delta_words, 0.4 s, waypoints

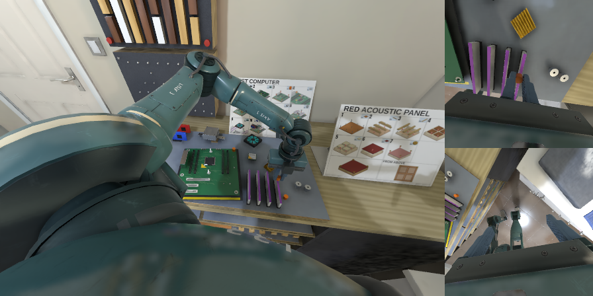R 388 235 -25, 0 100 0, 69 0 -72, 110. L 209 462 318, 1 100 0, 99 -1 -16, 15. Base. Head 46 44. Camera 544, 0 70 71, 100 0 0

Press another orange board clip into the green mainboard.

R right 0 L left 119 up 3 near 28 tipaway 0 close 14 B500500500 E499500
